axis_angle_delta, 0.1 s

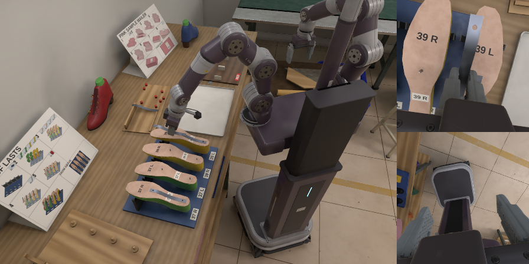R 321 -135 1110, 0 0 -100, 0 -100 0, 94. L 103 550 1028, 13 23 -97, 88 -48 1, 13. Base. Camera -734 604 1946, 65 -13 -75, -25 -97 -4

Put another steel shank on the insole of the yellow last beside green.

right position: 0.0 0.0 0.0
left position: -6.0 -2.0 -1.4; rotation: -0.42 0.82 -0.39 0.9; gripper: 0.0
base: 0.0 0.0 0.0
